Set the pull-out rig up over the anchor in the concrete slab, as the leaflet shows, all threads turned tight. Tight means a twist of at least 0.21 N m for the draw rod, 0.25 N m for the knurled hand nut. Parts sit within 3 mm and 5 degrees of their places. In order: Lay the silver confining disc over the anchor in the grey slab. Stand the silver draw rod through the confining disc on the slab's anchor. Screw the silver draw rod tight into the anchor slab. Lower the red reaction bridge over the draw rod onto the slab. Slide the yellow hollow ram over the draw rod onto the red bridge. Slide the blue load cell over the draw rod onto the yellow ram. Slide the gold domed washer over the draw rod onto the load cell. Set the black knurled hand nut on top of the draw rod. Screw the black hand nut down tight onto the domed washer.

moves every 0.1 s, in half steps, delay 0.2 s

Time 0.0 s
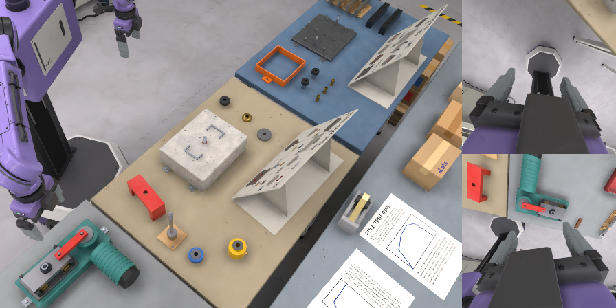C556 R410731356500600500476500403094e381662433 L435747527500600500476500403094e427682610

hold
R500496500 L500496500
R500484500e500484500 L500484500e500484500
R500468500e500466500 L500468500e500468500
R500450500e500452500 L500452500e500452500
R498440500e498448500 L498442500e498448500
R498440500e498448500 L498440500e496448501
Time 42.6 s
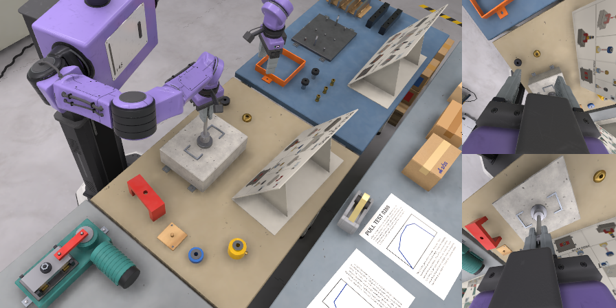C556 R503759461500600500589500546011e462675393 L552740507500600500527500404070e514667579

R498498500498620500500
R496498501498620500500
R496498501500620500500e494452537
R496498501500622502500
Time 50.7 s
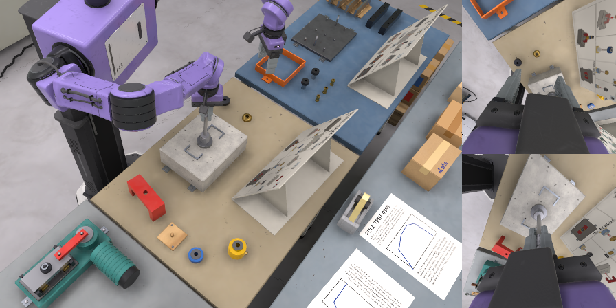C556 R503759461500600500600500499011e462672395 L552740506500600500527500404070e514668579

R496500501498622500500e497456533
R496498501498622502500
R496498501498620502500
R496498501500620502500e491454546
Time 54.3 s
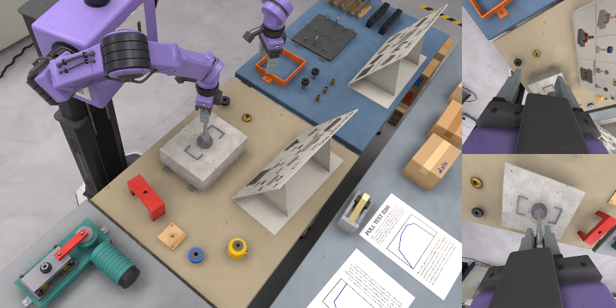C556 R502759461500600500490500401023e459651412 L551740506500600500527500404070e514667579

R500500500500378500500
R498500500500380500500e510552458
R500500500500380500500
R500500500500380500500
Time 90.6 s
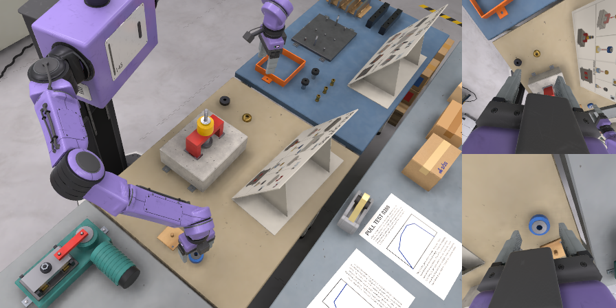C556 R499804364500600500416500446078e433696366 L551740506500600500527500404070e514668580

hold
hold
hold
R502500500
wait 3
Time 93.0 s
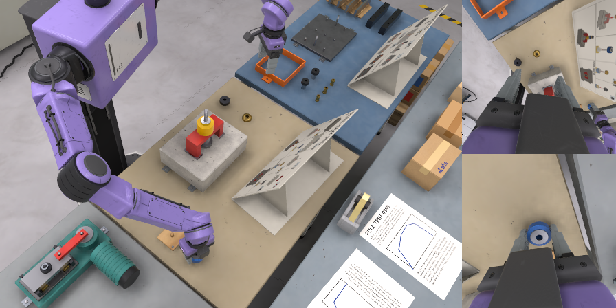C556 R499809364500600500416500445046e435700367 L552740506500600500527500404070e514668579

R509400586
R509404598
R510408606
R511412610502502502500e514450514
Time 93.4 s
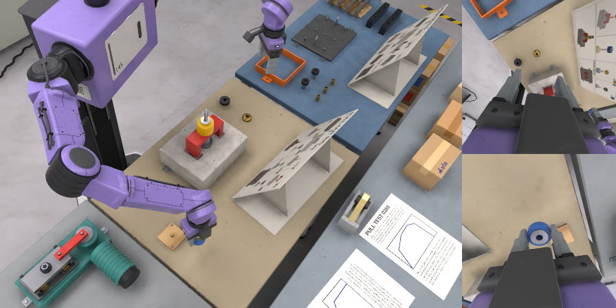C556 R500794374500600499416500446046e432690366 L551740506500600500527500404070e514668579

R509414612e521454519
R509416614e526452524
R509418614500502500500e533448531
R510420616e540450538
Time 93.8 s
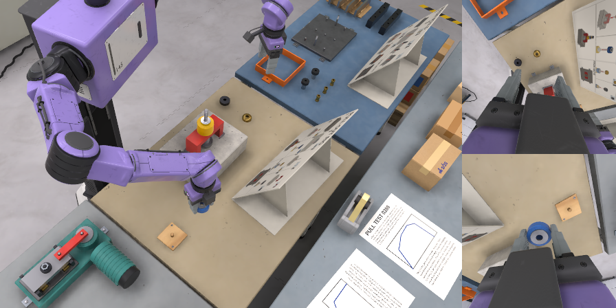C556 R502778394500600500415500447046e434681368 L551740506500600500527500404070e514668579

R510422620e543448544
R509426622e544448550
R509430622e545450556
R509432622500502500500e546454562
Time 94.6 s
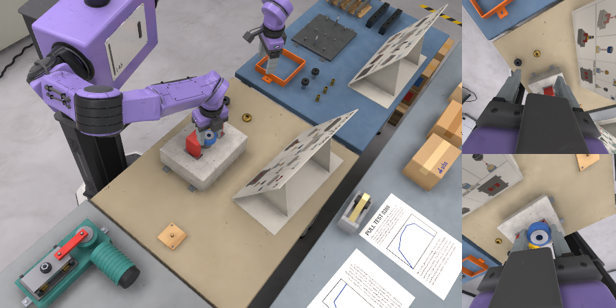C556 R505750437500600499414500449046e449662386 L551740506500600500527500404070e514668579

R502478552
R502488526
hold
R500498500
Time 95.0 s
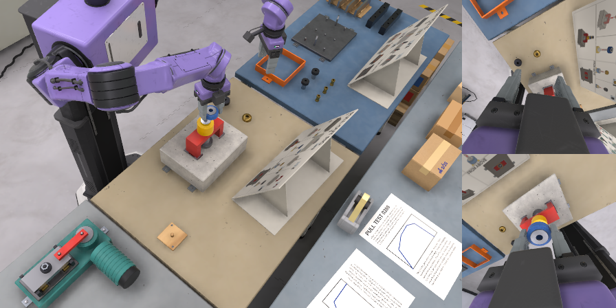C556 R506744454500600499414500449046e454657396 L552740507500600500527500404070e514668579

hold
hold
R492502511
R485504522
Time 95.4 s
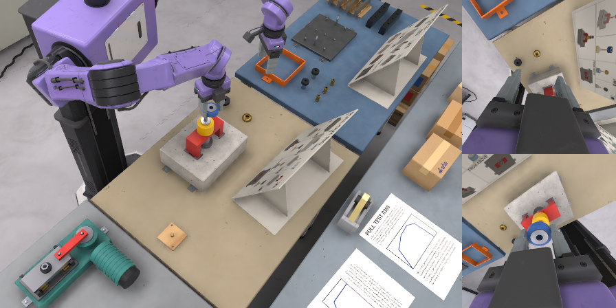C556 R506743455500600500414500449046e454656397 L551740506500600500527500404070e514668579

R481506531e508500513
R482508531
R487512522
R494514511
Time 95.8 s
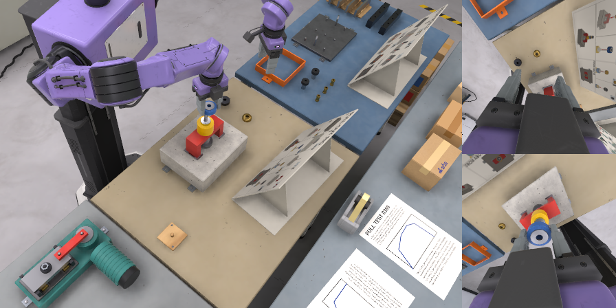C556 R504744458500600500414500449046e455656398 L551740506500600500527500404070e514668579

R498516502
R498518500
R500514500
R500510500
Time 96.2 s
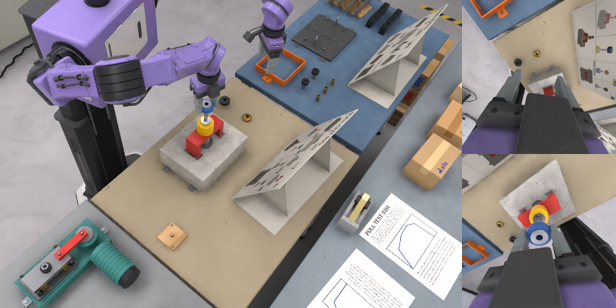C556 R503747461500600500414500449046e457657400 L551740507500600500527500404070e514668579

R500506500
hold
hold
hold
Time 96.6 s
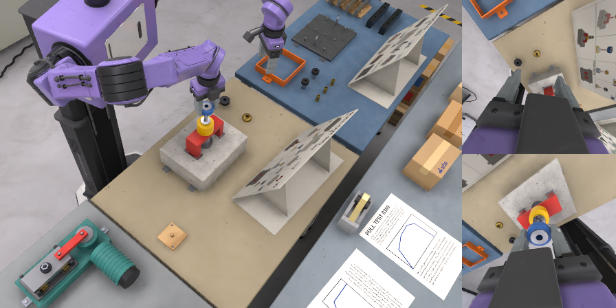C556 R503749461500600500414500449046e458657400 L551740506500600500527500404070e514668579

R500506498
R500516500
R498534500e514520500
R500546500
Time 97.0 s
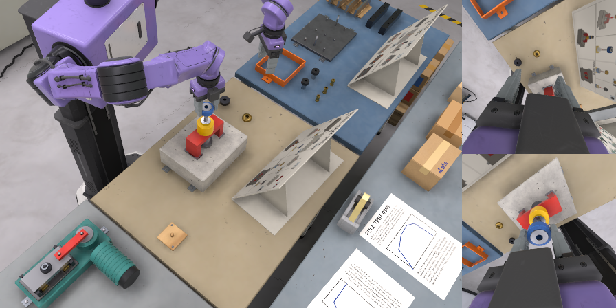C556 R503750461500600500414500449046e458658400 L551740506500600500527500404070e514668579

R500546500
R500536500
R498524500
R498516500
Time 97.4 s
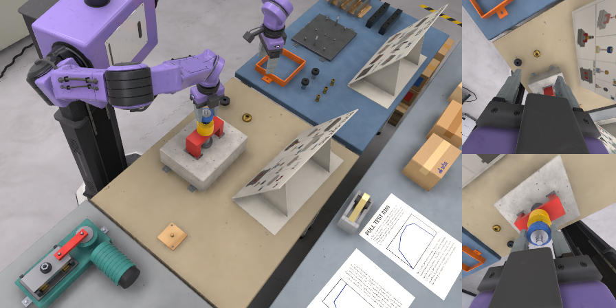C556 R503758461500600500414500449046e461661401 L552740506500600500527500404070e514668579

R498508500
hold
R500502500
hold
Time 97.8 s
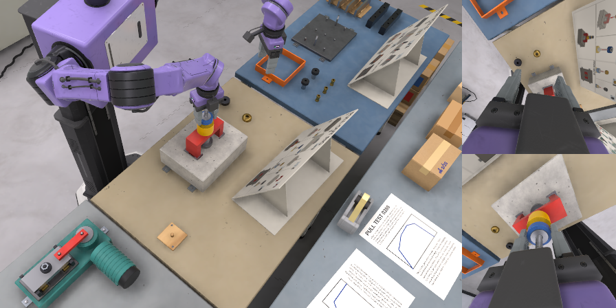C556 R503761461500600500414500449046e462663401 L551740506500600500527500404070e514668579

hold
R500502500500500500516
hold
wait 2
R500494498 L498506500500500500497
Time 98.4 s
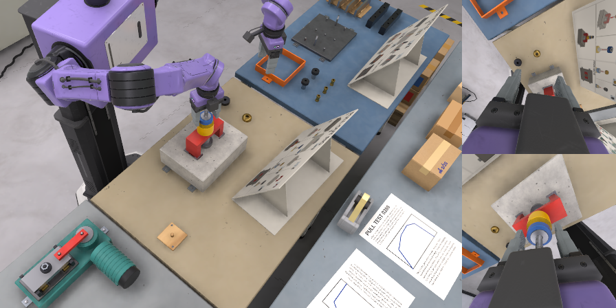C556 R503761461500600500414500449062e462663401 L551740506500600500527500404070e514668579

R498484498 L496518499
R499462496e486488490 L494544499
R503440491 L491576497
R505426469 L488604498
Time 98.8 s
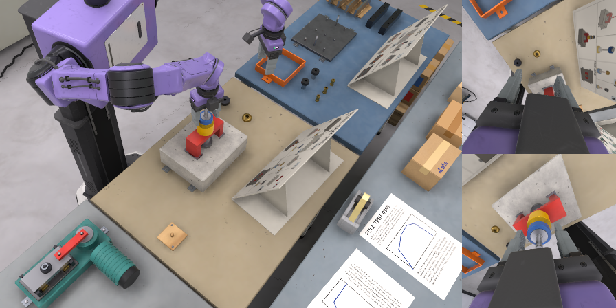C556 R502759461500600500414500449062e461662401 L551742506500600500527500404067e514668579

R502424437e446474452 L486624498
R492436408e433484431 L484634498
R477452390e421494421 L481638497
R464468382500500502500e411500421 L481638495
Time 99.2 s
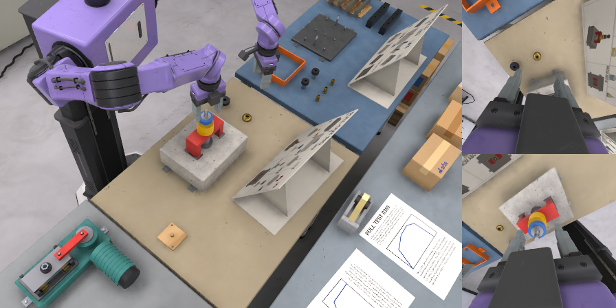C556 R503746453501600500414500449062e455657396 L549762506500600500527501404067e517674578

R452480382e403508424 L481638497
R442488383e396516427 L484632498
R436494386e390524432 L486622498
R432496389e385534439 L488600498
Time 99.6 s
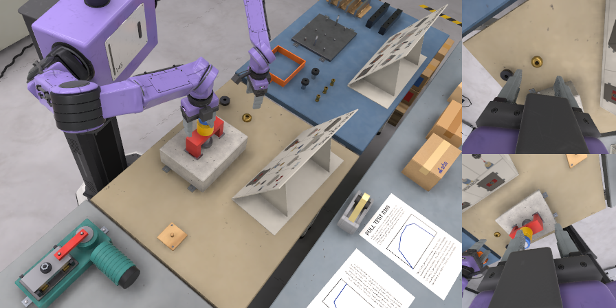C556 R496740432501600501414501449062e439657381 L546787505499600501527501404067e522684572

R429500392e382544445 L490572498
R430502397e384554455 L494542499
R435502409e394558466
R446502427
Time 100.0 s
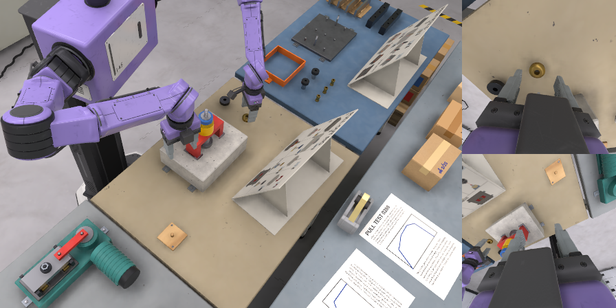C556 R484739412501600501414501449062e417663369 L544805505500600501527501404067e525694566

R464502451
R479504471
hold
hold
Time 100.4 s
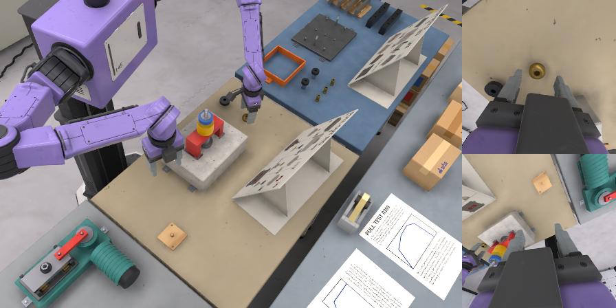C556 R475740399501600501414501449062e400673364 L543806505500600500527500404067e526695565

hold
L500500500
hold
hold
L501514504
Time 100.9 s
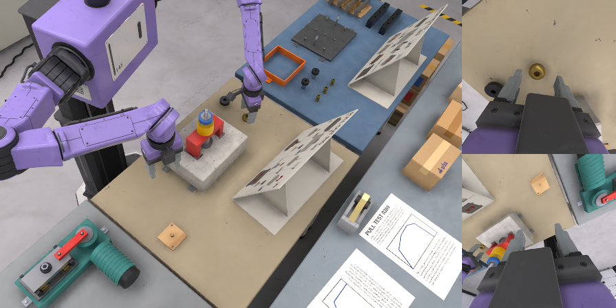C556 R475740398500600500414500449062e399674364 L543806505500600500527500404067e526695565

L499526508
L499534508
L501528504
L500518500
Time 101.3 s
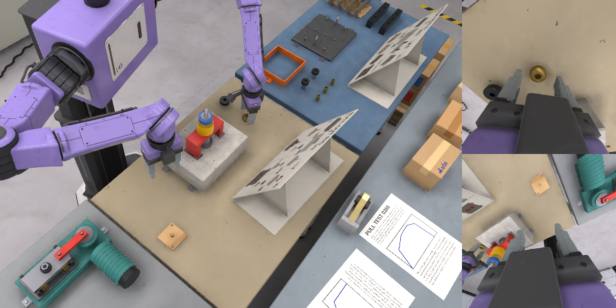C556 R475740398500600500414500449062e399674364 L543809506500600500527500404067e526696565

L500508500500500500460
L498502500500500500460
L498500500500500500460
L500500500500500500464
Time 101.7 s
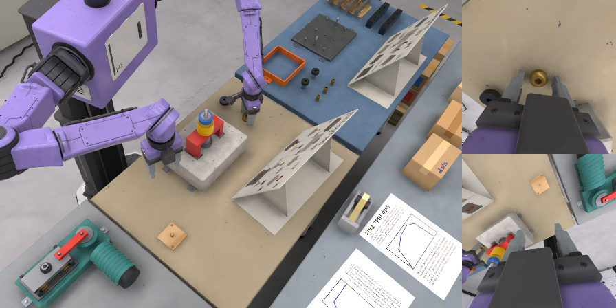C556 R475740398500600500414500449062e399674364 L543812506500600500527500404043e526699564

L500496500
L500486500
L500468498
L494440489
L485412480
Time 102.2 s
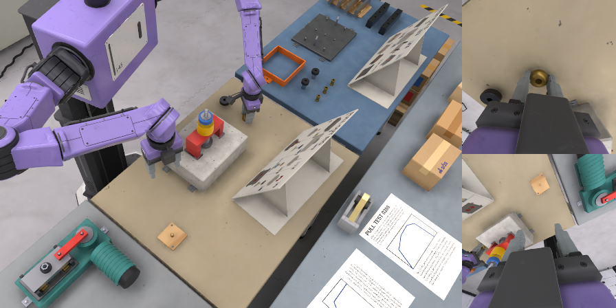C556 R475740398500600500414500449062e399674364 L543811506500600500527500404036e526698564

L474390465
L467382455500500500500
L459380444
L454382440
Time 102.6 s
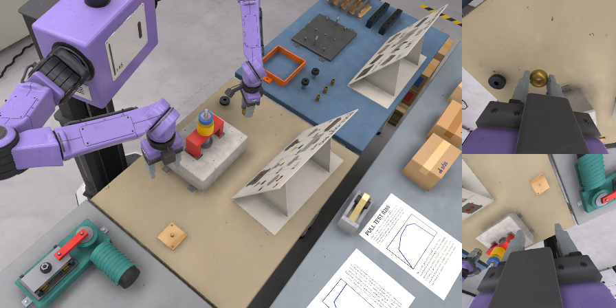C556 R475740398500600500414500449062e399674364 L541797503500600500527500404036e525690567

L450384435
L447388431
L442394428
L438398425
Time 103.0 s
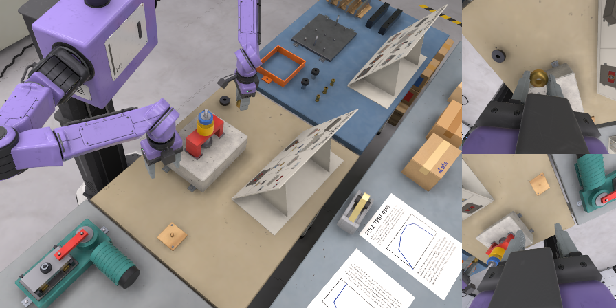C556 R475740398500600500414500449062e399674364 L533775492500600500527500404036e524679565

L433406421
L429412418
L427426420
L432440425
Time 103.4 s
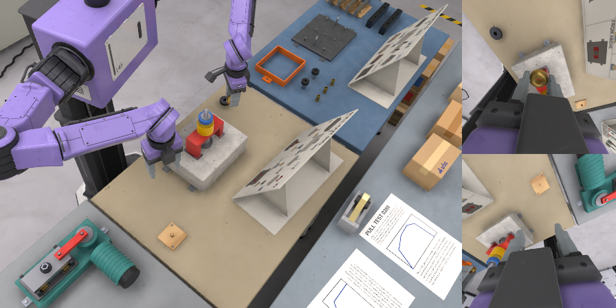C556 R475740398500600500414500449062e399674364 L522756479500600500527500404036e523670556

L447460443
L466476463
L483490482
hold
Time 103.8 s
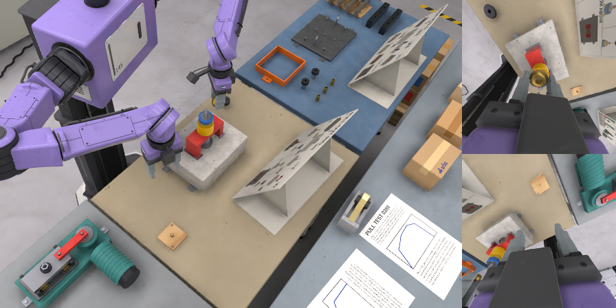C556 R475740398500600500414500449062e399674364 L510745465500600501527500404036e521664544

hold
L500500500
hold
L498500498
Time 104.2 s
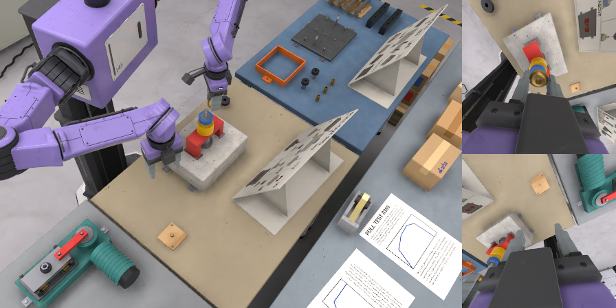C556 R475740398500600500414500449062e399674364 L508744463500600500527500404036e521664542

L490502498
L479504495
L472506492
L470508490
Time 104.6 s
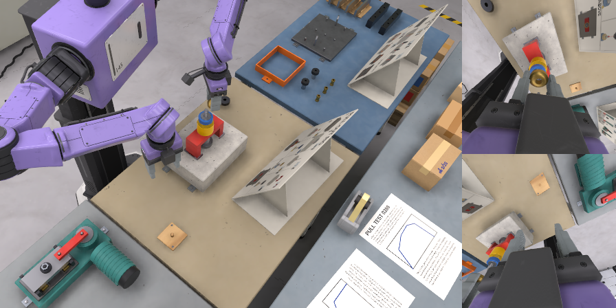C556 R475740398500600500414500449062e399674364 L507744462500600500527500404036e521664542

L481512493
L491516495
L498518500
L500518502
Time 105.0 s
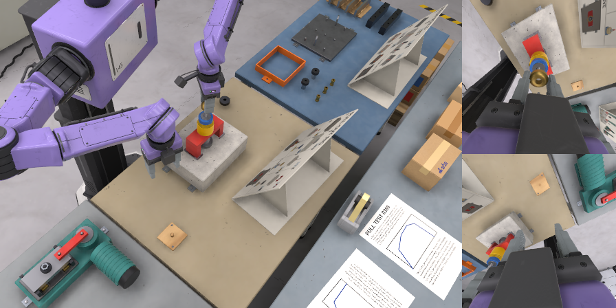C556 R475740398500600500414500449062e399674364 L502745461500600500527500404036e521664539

L500514502
L500512500
hold
hold
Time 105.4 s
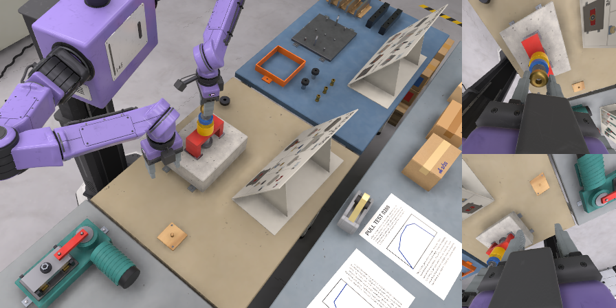C556 R475740398500600500414500449062e399674364 L502749461500600500527500404036e521666538

hold
L500508500
L500516500
L500524500
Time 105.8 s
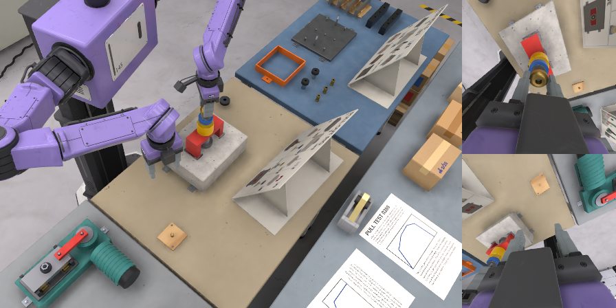C556 R475740398500600500414500449062e399674364 L502750461500600500527500404036e521666537

L500526500
L500524500
L500518500
L500510502
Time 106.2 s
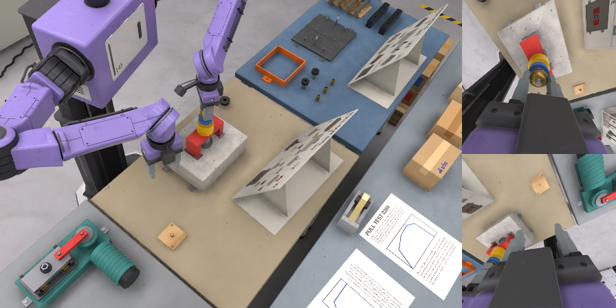C556 R475740398500600500414500449062e399674364 L502754461500600500527500404036e522668536

hold
hold
L500502500500500500515
hold
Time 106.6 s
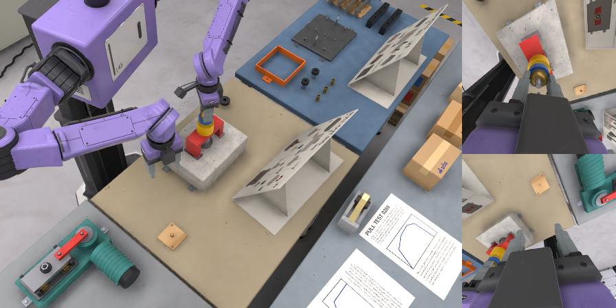C556 R475740398500600500414500449062e399674364 L502756461500600500527500404036e522669536

hold
hold
L498494500500500500521
L498482500
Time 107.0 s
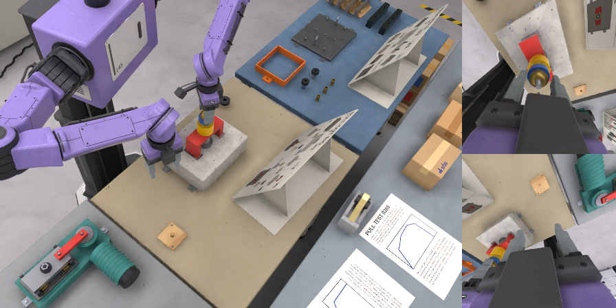C556 R475740398500600500414500449062e399674364 L502756461500600500527500404051e523669536

L503468504500494500500
L510456511500482500500
L518462526500458500500
L529482542500430500500
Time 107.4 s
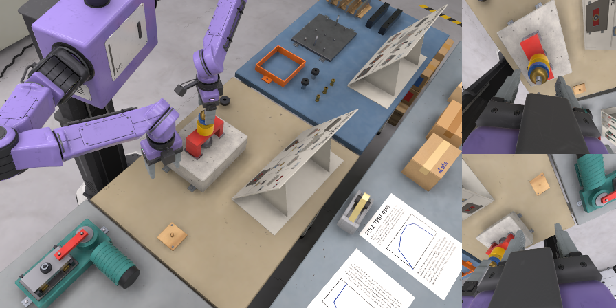C556 R475740398500600500414500449062e399674364 L503752461500600500529500404072e522668537

L535510559500408500500
L539530567500396500500
L536548573500394500500
L530560578500394500500
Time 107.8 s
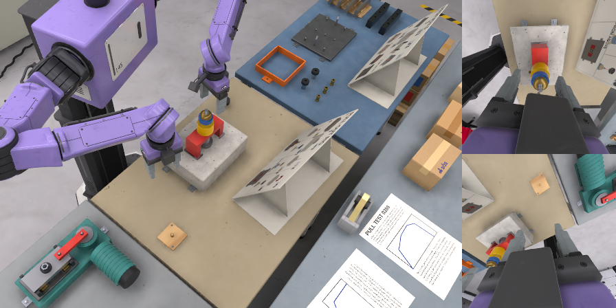C556 R475740398500600500414500449062e399674364 L508750469500600500569500427072e522666545

L529570583500394500500e505548574
L525578587500396500500
R498500500 L524586589500400500500
L522590590500408500500
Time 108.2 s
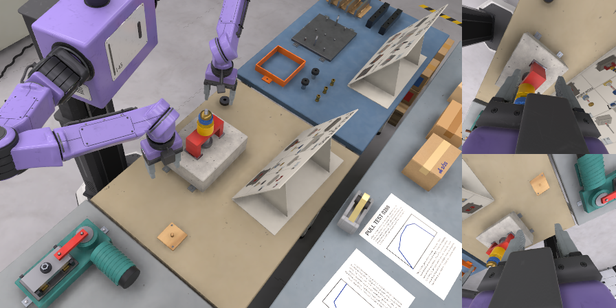C556 R475740398500600500414500449062e399674364 L514761484500600500599500487072e523673559

L520592590502418500500
L518592588502428500500
L516594589502440500500
L514596589500452500500
